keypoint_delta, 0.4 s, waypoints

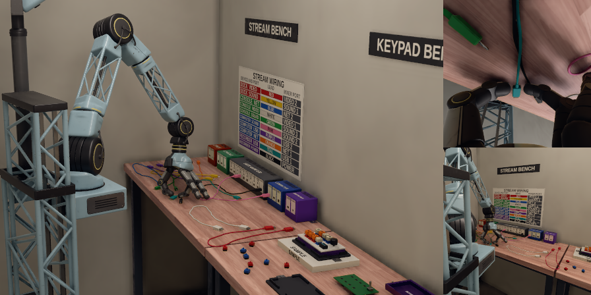R -176 812 2629, -6 97 -25, 86 -7 -50, 23, tips 0 -24 157, 30 124 157, 0 22 160, -30 124 157. Base. Camera 818, 0 23 97, 100 -1 0

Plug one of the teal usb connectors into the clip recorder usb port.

R500500498510500499491502510t500506500i500500500m500495500r500500500 B500500500
